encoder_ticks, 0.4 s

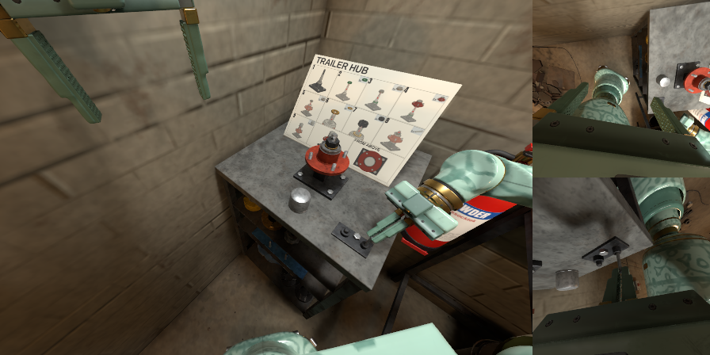R joints 101 96 -106 126 -71 78 71, 305 -279 60, -16 75 -65, -98 -19 2, 4. L joints 147 25 -96 96 -90 122 -132, 407 82 343, 1 -1 -100, 30 -95 1, 110. Torso joints 257. Base. Camera 179 -14 431, 67 -12 -73, -17 -98 0
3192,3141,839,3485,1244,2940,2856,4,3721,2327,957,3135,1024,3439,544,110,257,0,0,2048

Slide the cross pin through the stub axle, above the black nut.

3243,3082,943,3524,1121,3041,2994,0,3721,2328,957,3136,1024,3438,544,110,257,0,0,2048
